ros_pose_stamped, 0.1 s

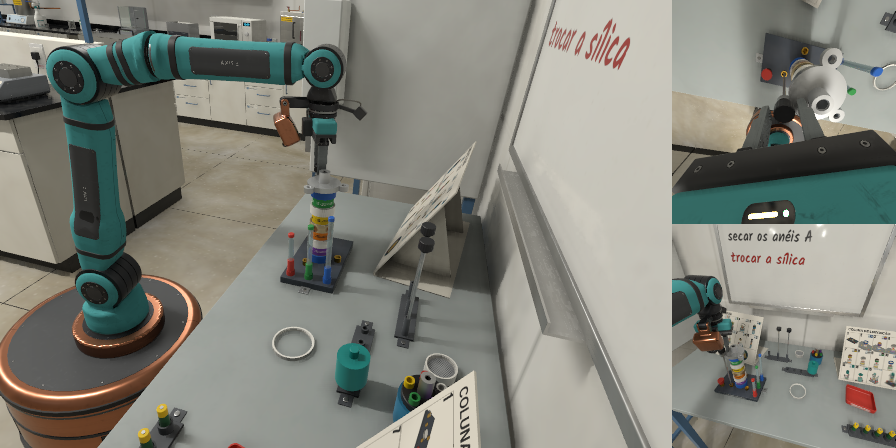R 679 42 247, 0 0 -100, 36 -93 0, 37. Camera 855 -831 588, -12 87 -49, 98 18 7
pose: {position: {x: 0.6795, y: 0.0424, z: 0.2474}, orientation: {x: -0.983, y: -0.185, z: 0.000, w: 0.002}}
gripper: {position: 0.0366}

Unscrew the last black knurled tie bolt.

pose: {position: {x: 0.6796, y: 0.0422, z: 0.2482}, orientation: {x: -0.982, y: -0.190, z: 0.001, w: 0.002}}
gripper: {position: 0.0186}
